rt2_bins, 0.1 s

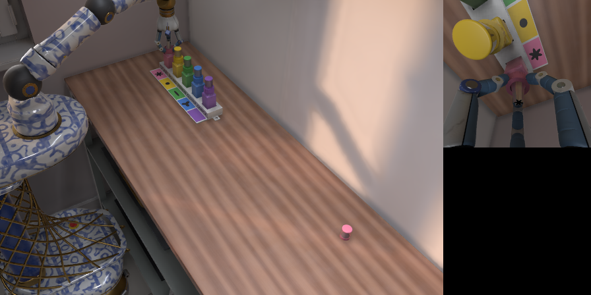R 656 195 117, -1 1 -100, -56 83 1, 32, tips 0 -23 146, 21 12 146, -20 13 146. Base. Camera -34 -1325 1110, 39 62 -69, 85 -52 1

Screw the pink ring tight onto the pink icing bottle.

0 128 128 128 127 128 90 225 128 128 128 128 128 128 127 127 128 128 128 128
